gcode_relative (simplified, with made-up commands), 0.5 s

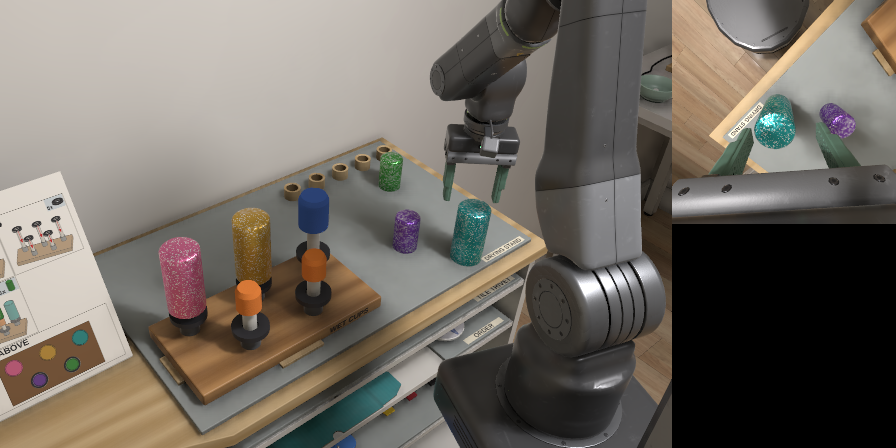R 432 -51 159, 0 1 -100, 34 94 1, 72. Base. Camera -401 497 839, 74 -27 -62, -32 -95 3

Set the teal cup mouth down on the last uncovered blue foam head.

G91 G1 X0.1 Y-12.8 Z-4.0
